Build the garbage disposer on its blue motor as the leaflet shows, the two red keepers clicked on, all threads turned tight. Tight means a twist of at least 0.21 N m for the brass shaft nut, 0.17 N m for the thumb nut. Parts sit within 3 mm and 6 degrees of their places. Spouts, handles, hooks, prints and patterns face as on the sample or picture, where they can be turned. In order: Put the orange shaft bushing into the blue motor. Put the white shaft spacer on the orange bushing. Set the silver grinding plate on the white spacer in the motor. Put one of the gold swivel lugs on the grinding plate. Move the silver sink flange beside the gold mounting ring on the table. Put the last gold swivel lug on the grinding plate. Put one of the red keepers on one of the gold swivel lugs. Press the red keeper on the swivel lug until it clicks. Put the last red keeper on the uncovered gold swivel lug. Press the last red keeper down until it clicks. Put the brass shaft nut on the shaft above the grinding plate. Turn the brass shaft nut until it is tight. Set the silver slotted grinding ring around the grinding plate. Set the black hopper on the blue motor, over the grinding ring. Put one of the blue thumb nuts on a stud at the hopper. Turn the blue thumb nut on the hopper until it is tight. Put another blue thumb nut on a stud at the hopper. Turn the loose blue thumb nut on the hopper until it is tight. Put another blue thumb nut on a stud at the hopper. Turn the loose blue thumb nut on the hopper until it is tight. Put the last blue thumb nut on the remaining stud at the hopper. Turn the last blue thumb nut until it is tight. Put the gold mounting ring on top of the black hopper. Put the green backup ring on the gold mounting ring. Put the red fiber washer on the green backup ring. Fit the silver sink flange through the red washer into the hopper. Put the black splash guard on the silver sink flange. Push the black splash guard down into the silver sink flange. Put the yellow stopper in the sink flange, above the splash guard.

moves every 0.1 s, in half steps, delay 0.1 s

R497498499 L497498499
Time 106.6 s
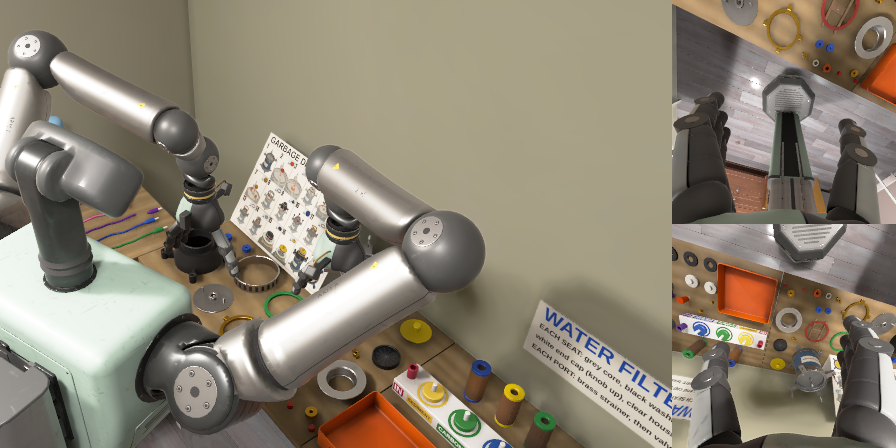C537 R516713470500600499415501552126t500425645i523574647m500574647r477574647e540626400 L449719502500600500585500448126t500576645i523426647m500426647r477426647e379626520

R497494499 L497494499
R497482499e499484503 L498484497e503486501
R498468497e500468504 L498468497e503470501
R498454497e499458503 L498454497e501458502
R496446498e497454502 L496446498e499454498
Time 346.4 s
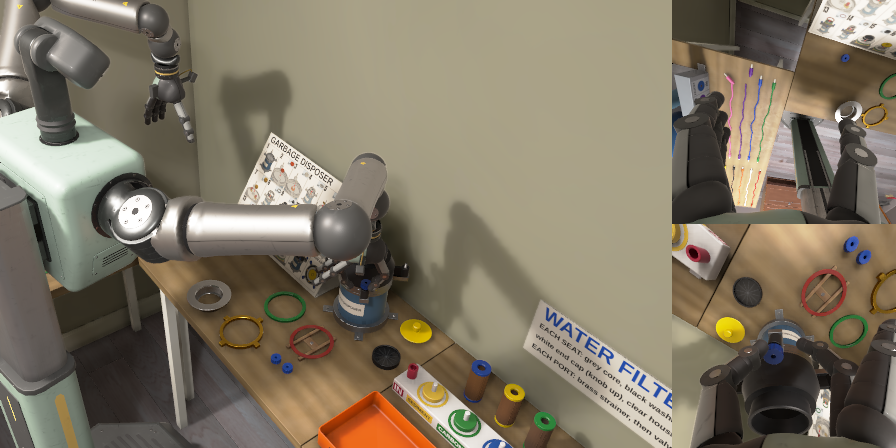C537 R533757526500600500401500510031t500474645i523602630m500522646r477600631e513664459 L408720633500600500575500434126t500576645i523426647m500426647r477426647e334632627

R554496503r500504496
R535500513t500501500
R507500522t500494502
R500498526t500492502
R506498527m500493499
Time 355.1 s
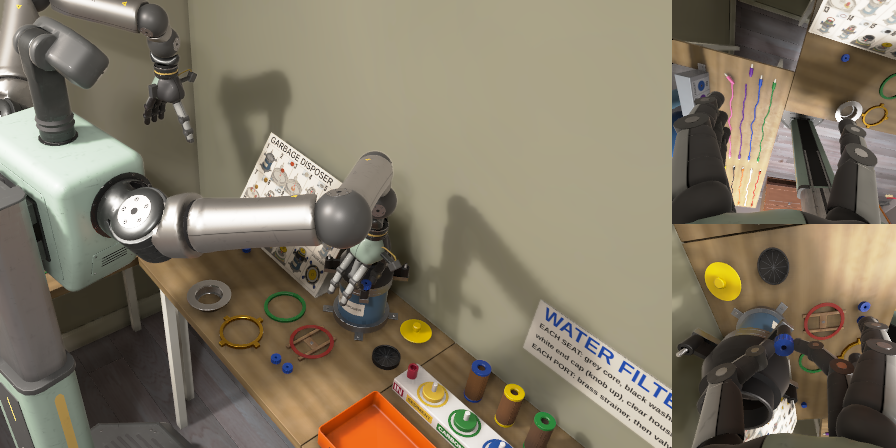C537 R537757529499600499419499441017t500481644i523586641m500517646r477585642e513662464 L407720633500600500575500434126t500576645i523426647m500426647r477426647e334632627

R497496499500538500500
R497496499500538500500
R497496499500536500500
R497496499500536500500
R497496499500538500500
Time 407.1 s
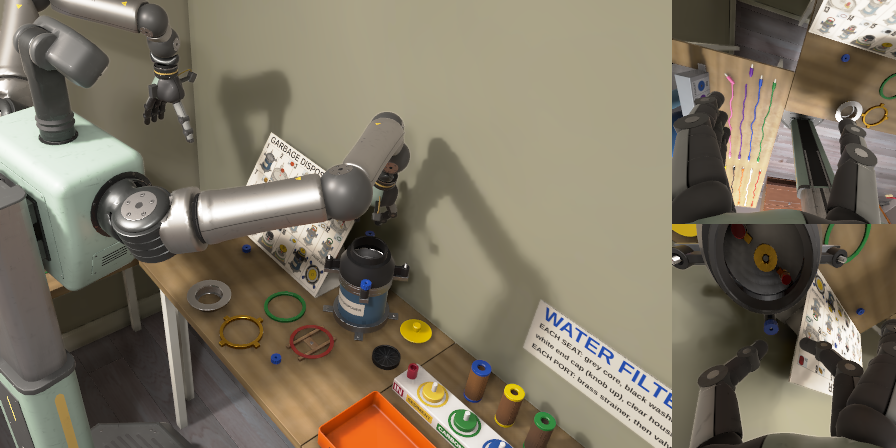C537 R538740570488596526401488497037t500472644i523602629m500526646r477602629e515663484 L407720633500600500575500434126t500576645i523426647m500426647r477426647e334632627

R443438434493464497500e480440461
R437450429493464497500e482458454
R432470425492464495500e485474448
R429490422494462494500e486480445
R430514424494462494500e489494445
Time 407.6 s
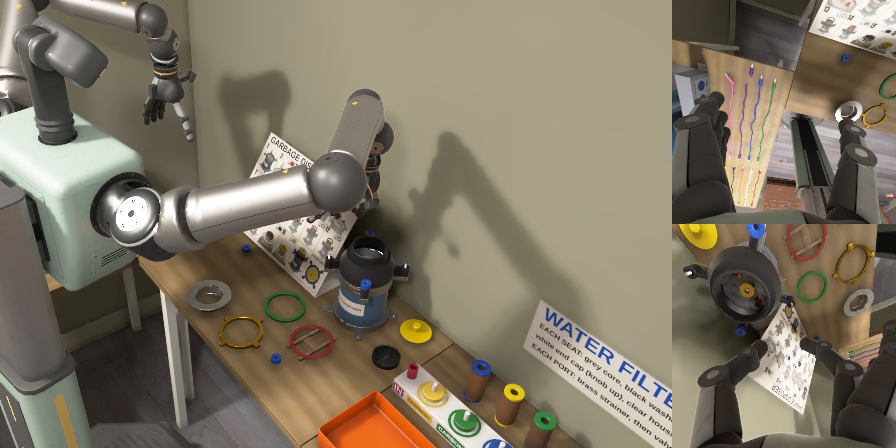C537 R523726552485598515407491465037t500472644i523602629m500526646r477602629e510650470 L407720633500600500575500434126t500576645i523426647m500426647r477426647e334632627

R432532427494464494500e495512451
R437550431494464494500e501526457
R442560440497464495500e502530463
R446570442497464495500e504536469
R450576444496464493500e506542477
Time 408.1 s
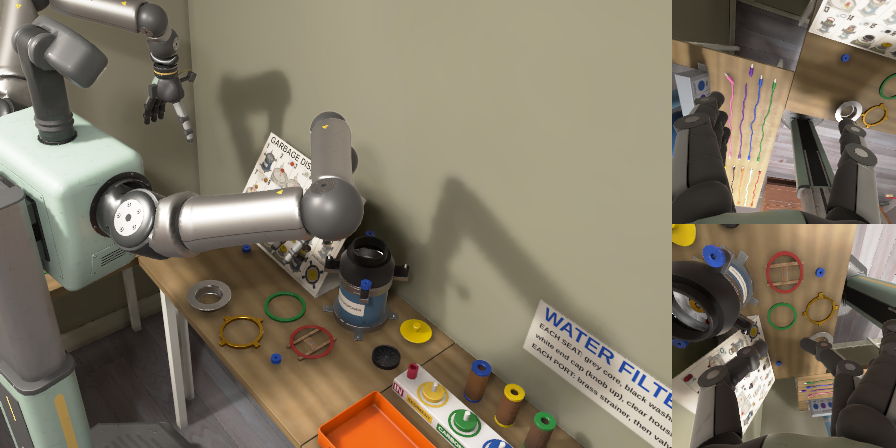C537 R506736533487599506424494435037t500472644i523602629m500526646r477602629e509654455 L407720633500600500575500434126t500576645i523426647m500426647r477426647e334632627

R453580449497464492500e507542481
R458582453498464494500e506538487
R460586452500464493500e503536486
R464586455500466493500e505546490
R467588457500466493500e506558491
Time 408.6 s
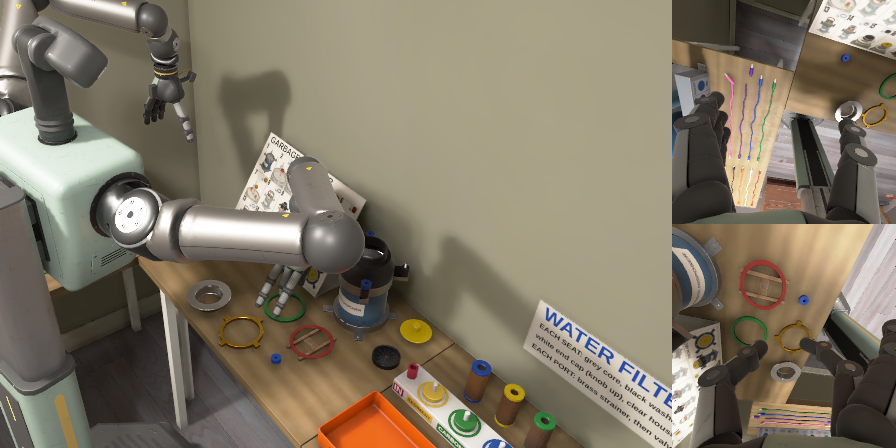C537 R494758519492600501450497414037t500472644i523602629m500526646r477602629e510665449 L407720633500600500575500434126t500576645i523426647m500426647r477426647e334632627

R470592457500464493500e505562492
R474590464502466492500e503560493
R479586471502468492500e503554498
R486574478501474494500e503544501 Le506502501
R493552490501484497500e502530503
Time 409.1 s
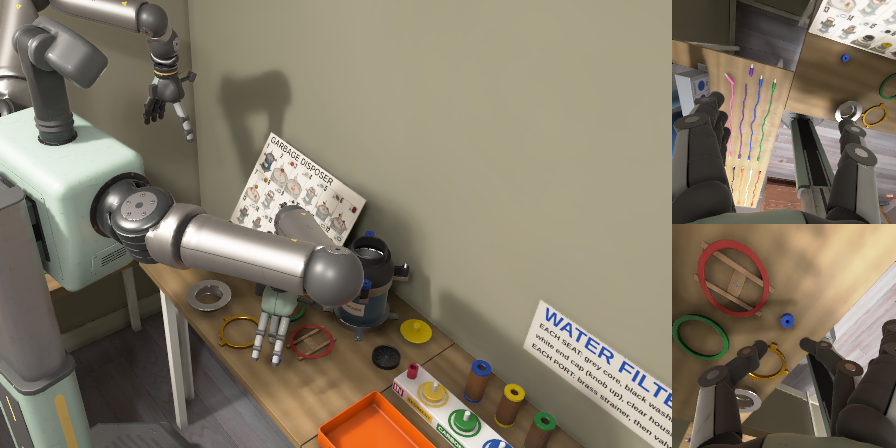C537 R487785508499600499483499402037t500472644i523602629m500526646r477602629e511682447 L407720633500600500575500434126t500576645i523426647m500426647r477426647e334633627

R498528497501494497500
R497510499
R497500499502500499500
hold
hold
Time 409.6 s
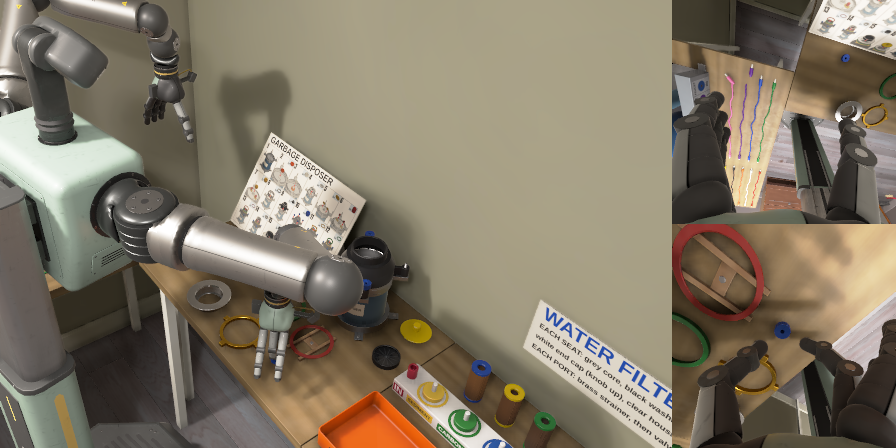C537 R487790507500600500487500401037t500472644i523602629m500526646r477602629e511684447 L407720633500600500575500434126t500576645i523426647m500426647r477426647e334632627

hold
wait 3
R498498501
hold
hold
R497502499
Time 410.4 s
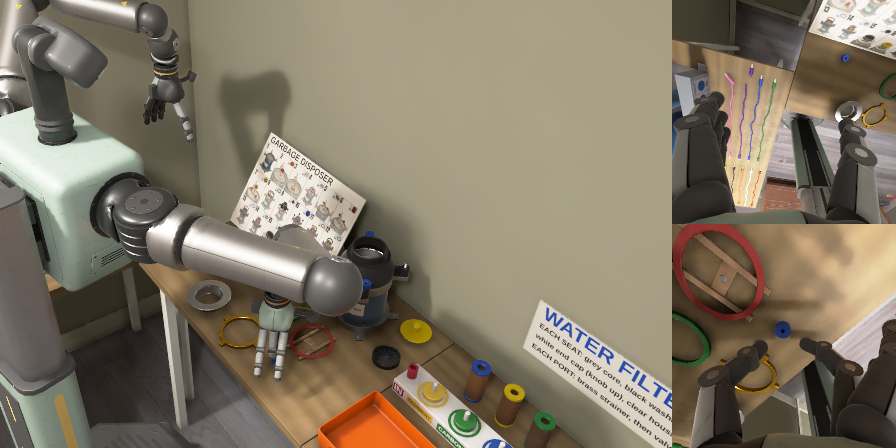C537 R486790508500600500487500401037t500472644i523602629m500526646r477602629e511684447 L407720633500600500575500434126t500576645i523426647m500426647r477426647e334632627

R497516499
R497530499e502518511
R497536499e501524513
R498536501
R497532499
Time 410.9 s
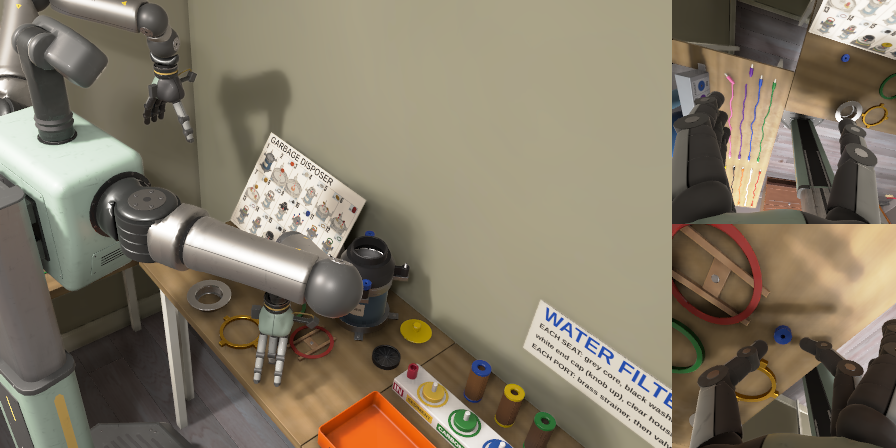C537 R486796508500600500487500401037t500472644i523602629m500526646r477602629e512687449 L407720633500600500575500434126t500576645i523426647m500426647r477426647e334632627

R499524498500500500500
R499512498
hold
R497500499
hold
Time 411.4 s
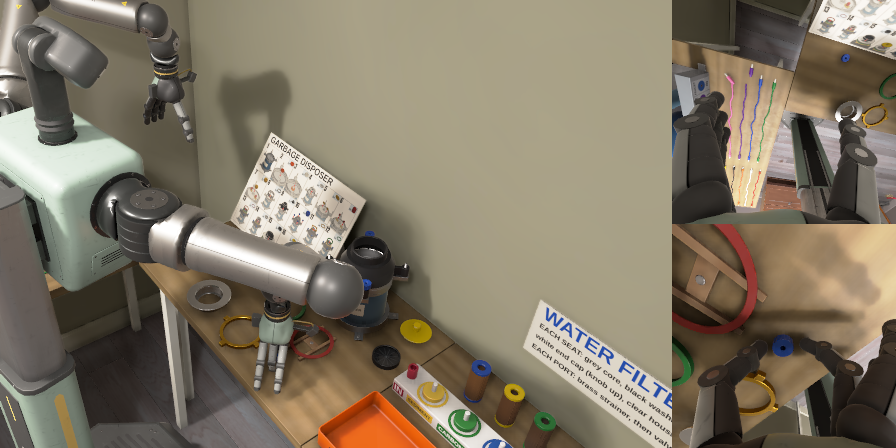C537 R486801508500600500487500401037t500472644i523602629m500526646r477602629e512690450 L407720633500600500575500434126t500576645i523426647m500426647r477426647e334633627

Rt500501500m500499500
Rt500504500m500495500
Rt500508500m500492500
Rt500510500m500489500
Rt500501500m500498499
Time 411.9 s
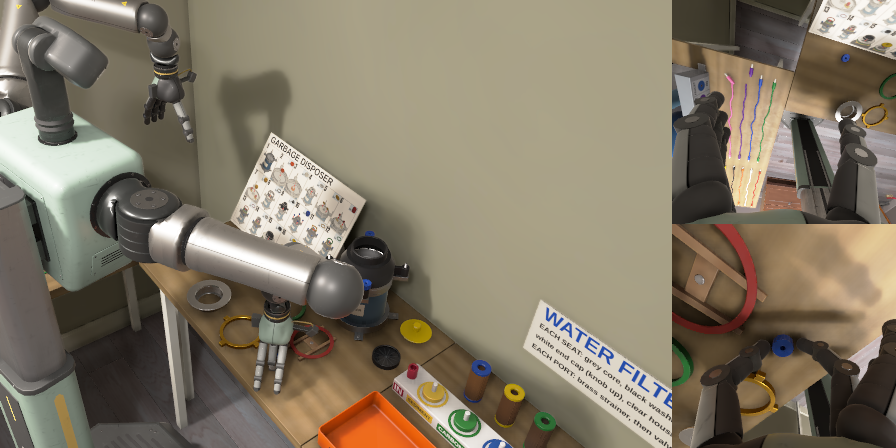C537 R486801508500600500487500401027t500476644i523602629m500521646r477602629e512690451 L407720633500600500575500434126t500576645i523426647m500426647r477426647e334633627

Rt500504499i500499501m500493498r500497502
Rt500506498i500497503m500489496r500494505
Rt500508498i500494505m500488496r500494505
Rt500508498i500494505r500494505
Rt500508498i500494505r500494505
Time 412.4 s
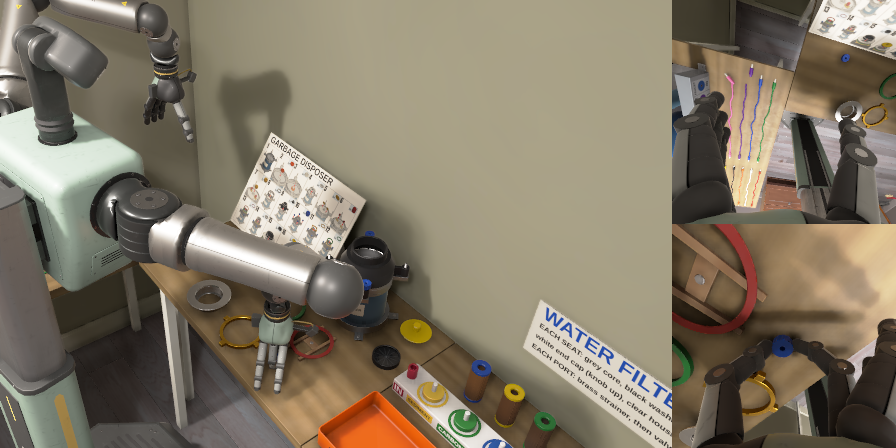C537 R486801508500600500487500401020t500479644i523599632m500516646r477597634e512690451 L407720633500600500575500434126t500576645i523426647m500426647r477426647e334633627

Ri500494505m500489497r500493505
Ri500493504r500493504
Ri500493504m500489496r500493504
R497494499i500493504r500493504
R497478499i500494504r500493504
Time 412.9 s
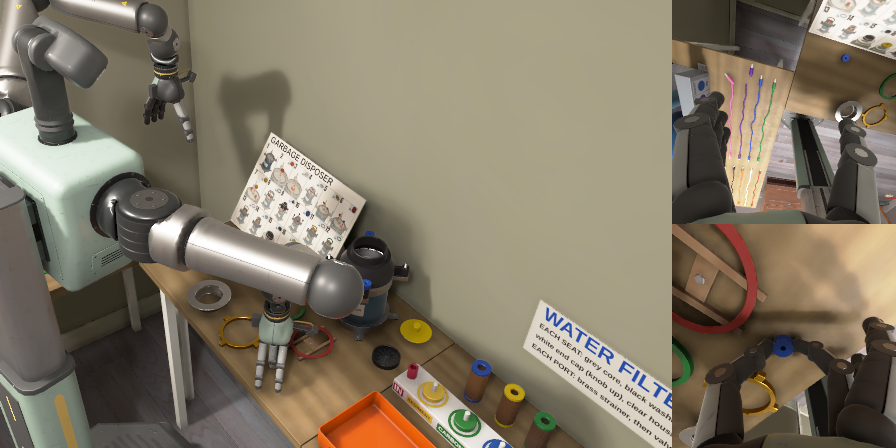C537 R486801508500600500487500401019t500480644i523589639m500517646r477587640e512690451 L407720633500600500575500434126t500576645i523426647m500426647r477426647e334633627

R500458500i500494503r500493504
R503432505i500494503r500494503
R506410513i500494503
R516400525
R526398536498498501500
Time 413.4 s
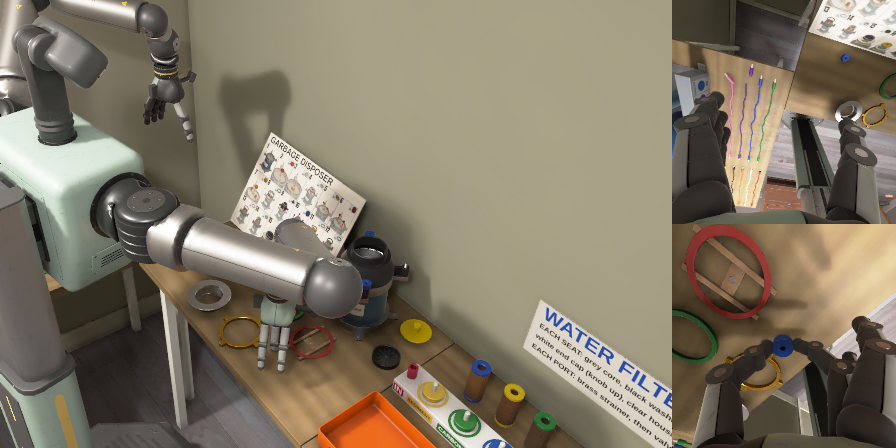C537 R488785510500600501487501401019t500480644i523580644m500516646r477579645e511685447 L407720633500600500575500434126t500576645i523426647m500426647r477426647e334633627

R530400540e507456526
R533402543498498501500e509444532
R537414554500496500500e507430548
R543428570e508424564
R549442580499498498500e508434576
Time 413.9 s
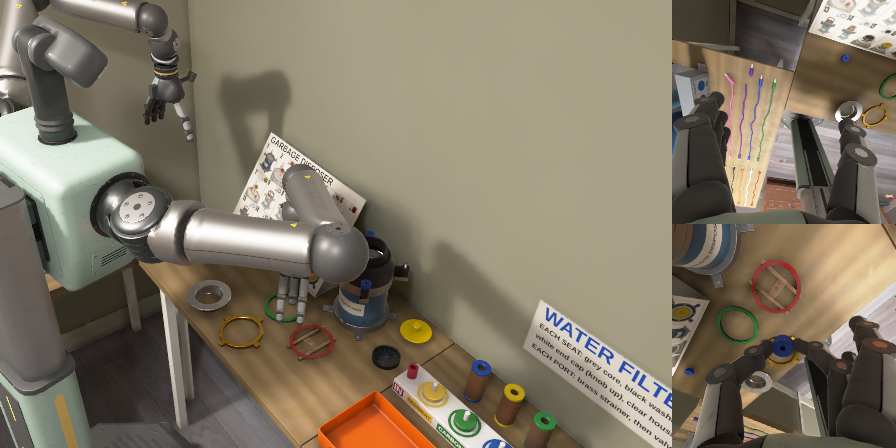C537 R498760523500600500489500401019t500479644i523579645m500516646r477579645e513672453 L407720633500600500575500434126t500576645i523426647m500426647r477426647e334632627

R552454588500498500500e504434583
R553466590500498500500e501448590
R554472591e500466588
R546482582e498482582
R538492566
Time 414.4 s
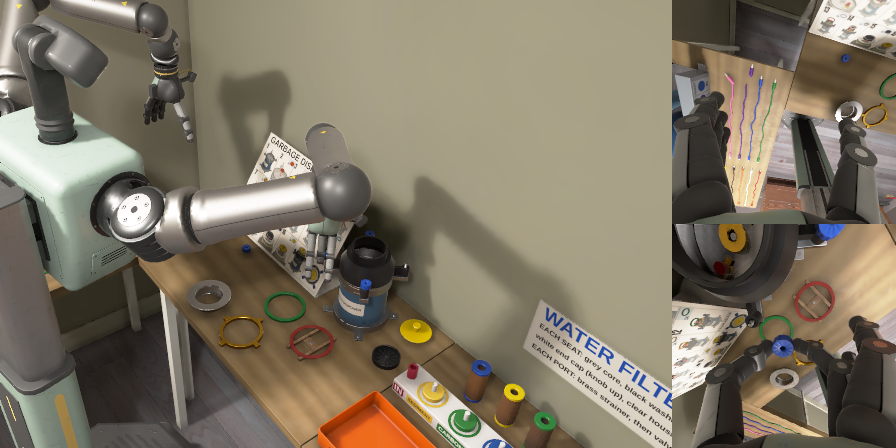C537 R514750549500600499491499400019t500479644i523579645m500516646r477579645e513656479 L407720634500600500575500434126t500576645i523426647m500426647r477426647e334632627

R523504540
R509510518
R501510502
hold
hold
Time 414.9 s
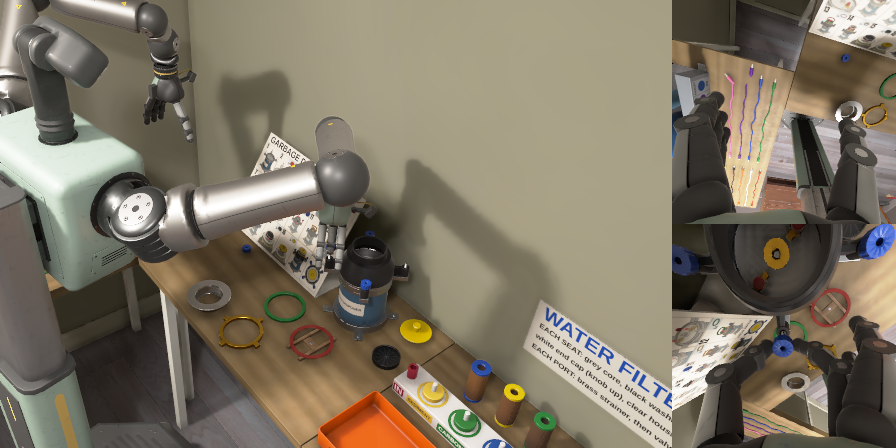C537 R517752555500600499491499400019t500479644i523579645m500516646r477579645e513657485 L407720633500600500575500434126t500576645i523426647m500426647r477426647e334633627

hold
hold
R498502501
R498506501502500499500
R497508499
R496508498503500501500
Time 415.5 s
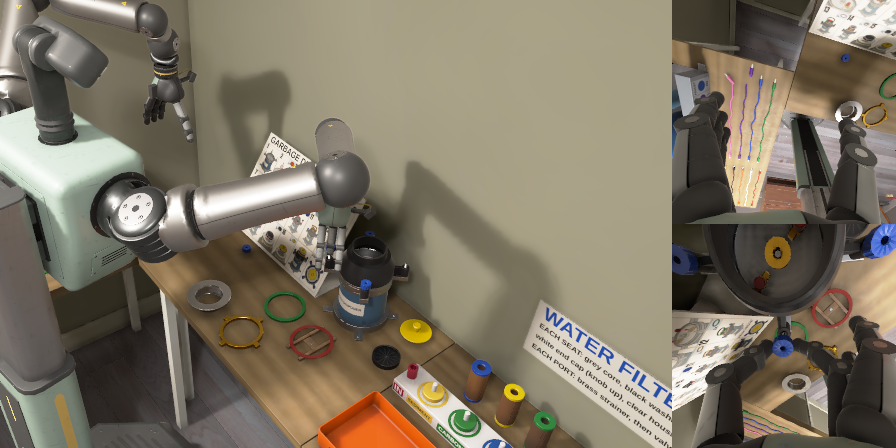C537 R517753555500600500491500400019t500479644i523579645m500516646r477579645e513657485 L407720634500600500575500434126t500576645i523426647m500426647r477426647e334633627

R499508498
R499508498
R499508498
R497508499
R497506499
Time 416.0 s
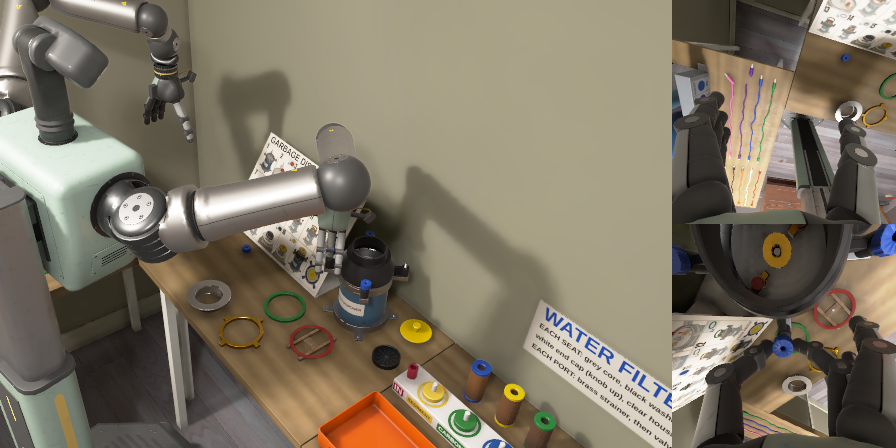C537 R517755555500600501491501400019t500480644i523579645m500516646r477579645e514659484 L407720633500600500575500434126t500576645i523426647m500426647r477426647e334633627

R497508499
hold
hold
hold
Rt500505498i500499500m500491497r500499500
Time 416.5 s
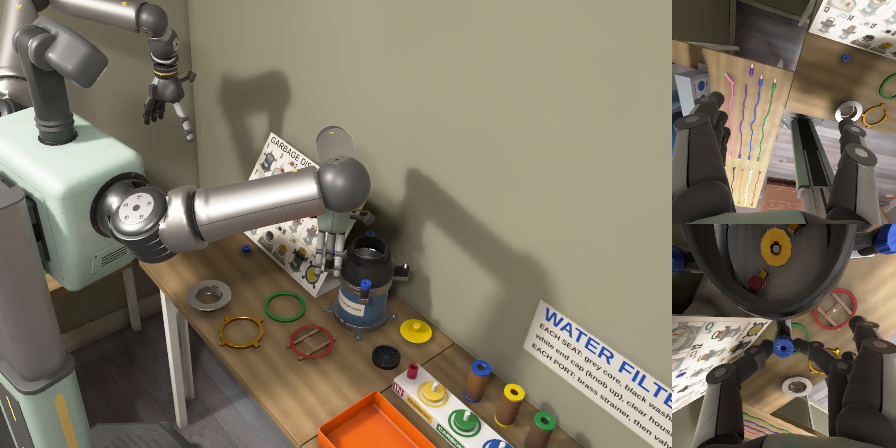C537 R517757555500600501491501400019t500480644i523579645m500517646r477579645e514659485 L407720633500600500575500434126t500576645i523426647m500426647r477426647e334633627

Rt500502499i500499500m500497499
Rt500499500i500501500m500501500r500501500
Ri500501500r500501500
Rt500499500
Rt500498500m500500499
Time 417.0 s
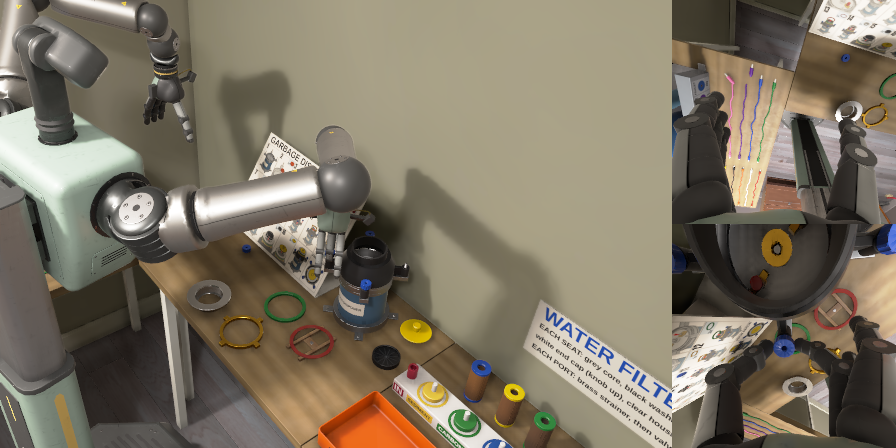C537 R517757555500600501491501400022t500479644i523579644m500519646r477579645e514659485 L407720633500600500575500434126t500576645i523426647m500426647r477426647e334633627

Rt500497500m500501500
Rt500498500
Rt500499500m500501500
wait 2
Ri500511494m500501500r500511494
Rt500499500i500516491m500502500r500516490
R498498497i500516490r500517489
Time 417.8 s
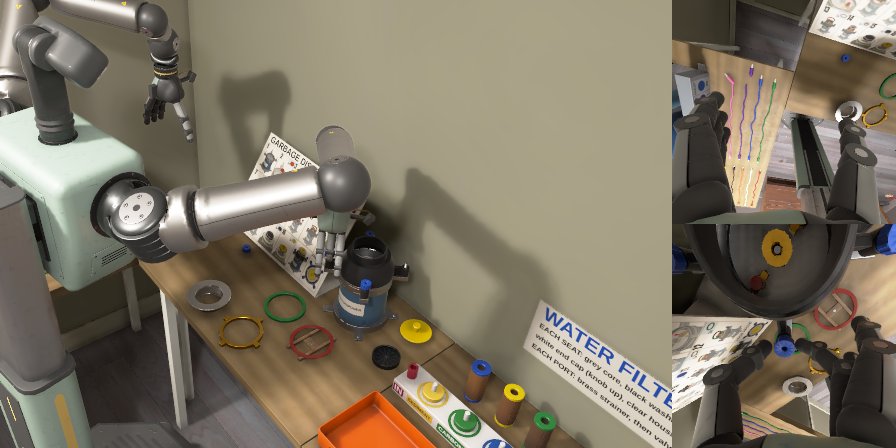C537 R517757555500600501491501400026t500477644i523584642m500521646r477584643e514659485 L407720633500600500575500434126t500576645i523426647m500426647r477426647e334633627

Ri500514490r500513491
Ri500509493r500509493
Ri500506495r500506495
Ri500503497
R501498497i500502498
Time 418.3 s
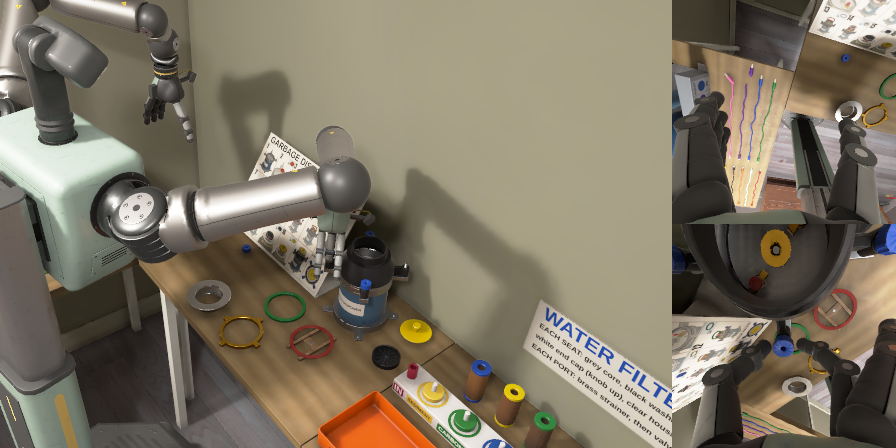C537 R517757555500600501491501400029t500476645i523601631m500522646r477601631e514659484 L407720633500600500575500434126t500576645i523426647m500426647r477426647e334633627

R509498496
R519496500497500499500r500501499
R514496515
R502498529
R490498521
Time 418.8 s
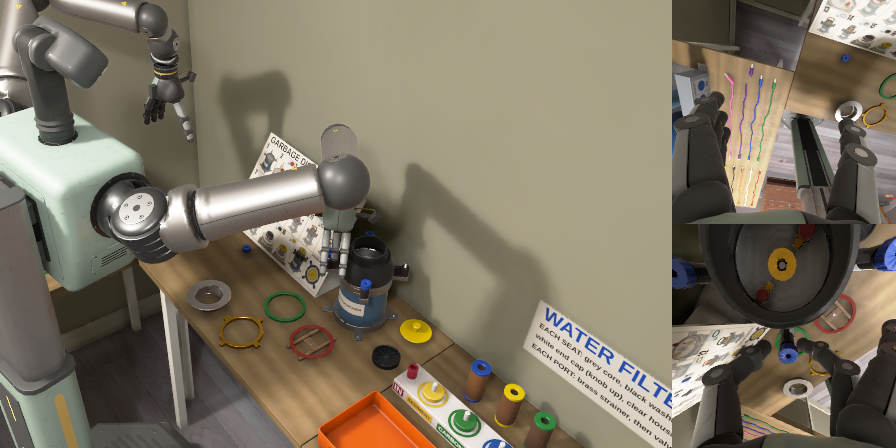C537 R520756557500600500491500400029t500476645i523602629m500522646r477602629e514659487 L407720633500600500575500434126t500576645i523426647m500426647r477426647e334633627

R479498504m500499500
R471498500m500495500
R470498505m500493500
R473498513m500492499
R476498511m500490498
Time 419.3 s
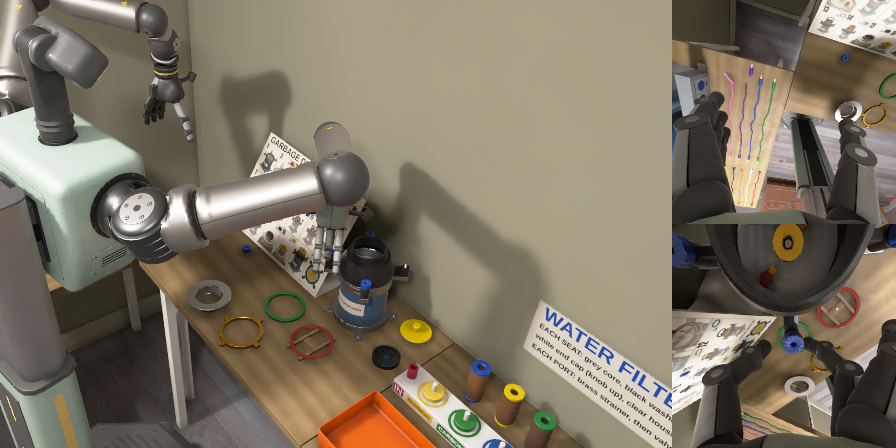C537 R515756558500600500491500400035t500476645i523602629m500528648r477603629e513659489 L407720633500600500575500434126t500576645i523426647m500426647r477426647e334633627

R483498478m500489498
R494498442m500489498e505498445
R506498451m500496499
R517498482m500502500
R526500495t500503500m500504501
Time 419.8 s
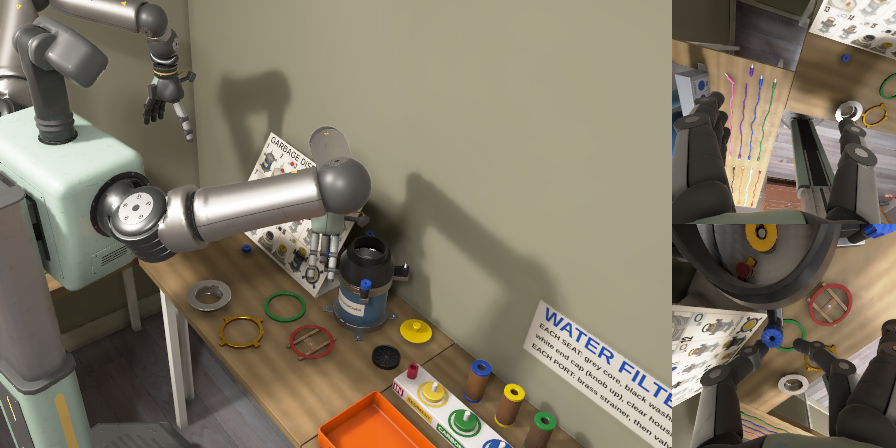C537 R513756552500600501491501400029t500472645i523602629m500518646r477603629e514659482 L407720633500600500575500434126t500576645i523426647m500426647r477426647e334632627

R529500493t500506499m500504501
R528500484t500507499
R521500484t500508499
R509500518t500509498
R500500555
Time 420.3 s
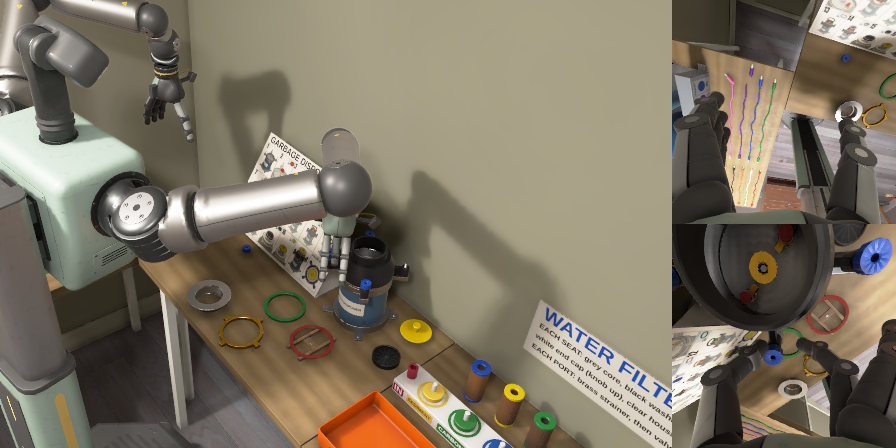C537 R520756551500600500491500400031t500473646i523602629m500522647r477603629e514659481 L408720633500600500575500434126t500576645i523426647m500426647r477426647e334632627

R486498549t500504499
R478498517t500499500
R472498501t500497500
R471498502t500497501m500494499
R472498511m500492498
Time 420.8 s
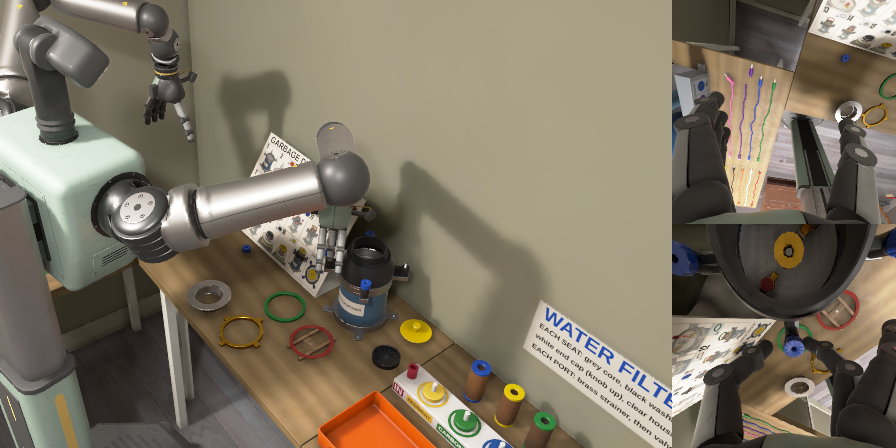C537 R517756558500600499491500400034t500477644i523602629m500529648r477603629e513659489 L408720633500600500575500434126t500576645i523426647m500426647r477426647e334632627

R474498512m500491498
R483498478m500490497
R494498442m500490498
R508498450m500496499
R519498481m500502501e499496491
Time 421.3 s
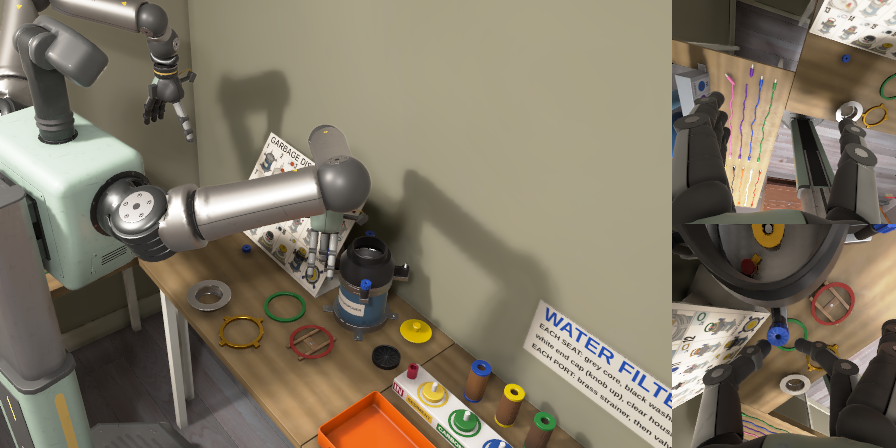C537 R513756553500600500491500400027t500475645i523602629m500519645r477603629e514660484 L407720634500600499575500434126t500576645i523426647m500426647r477426647e334633627

R526500495
R529500493t500505499m500503501
R528500484t500507498
R522500483t500508498m500501500
R509500518t500508498m500501500
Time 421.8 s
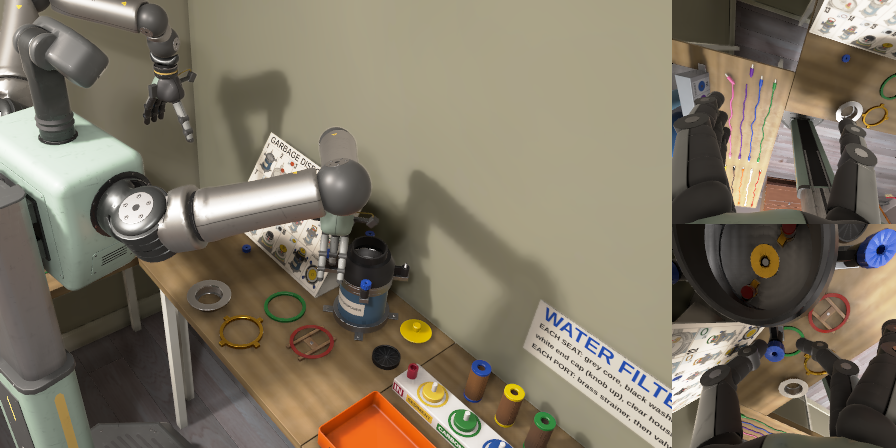C537 R519756551500600500491500400033t500471646i523602629m500522646r477603629e514659482 L407720634500600500575500434126t500576645i523426647m500426647r477426647e334633627

R500498555t500508498
R486498549t500504499
R478500517t500499500
R472498501
R471498502t500497501m500494500
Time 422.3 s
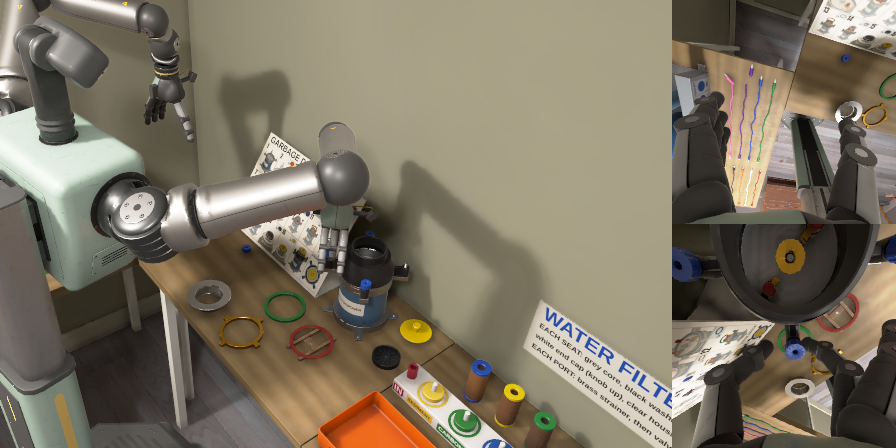C537 R518756558500600499491499400033t500478644i523602629m500528647r477603629e513659489 L408720634500600500575500434126t500576645i523426647m500426647r477426647e334633627

R472498511m500492499
R476498511m500491498
R483498478m500490498
R494498442m500490498
R506498451m500496499
